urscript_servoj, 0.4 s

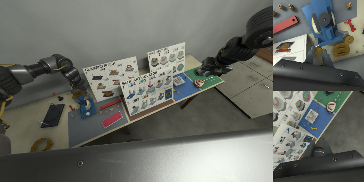R joints 130 62 -125 128 -78 -5 -4, 464 -434 342, 32 -14 -94, -40 -91 0, 26. L joints 81 40 -101 78 -73 -3 115, 563 361 116, 0 0 -100, 24 97 0, 26. Torso joints 890. Base. Camera 121 -7 724, 56 -5 -83, -9 -100 0
servoj([2.2767, 1.0761, -2.1849, 2.2335, -1.3662, -0.0909, -0.0718]) # right
rq_move(194) # right
servoj([1.4199, 0.6974, -1.7628, 1.3661, -1.2670, -0.0586, 2.0011]) # left
rq_move(195) # left
set_torso([0.890])
set_base([0.000, 0.000, 0.0000])

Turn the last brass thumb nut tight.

servoj([2.2758, 1.0747, -2.1848, 2.2322, -1.3657, -0.0907, -0.0718]) # right
servoj([1.4385, 0.6932, -1.8069, 1.3679, -1.2381, -0.0389, 1.6731]) # left
rq_move(209) # left
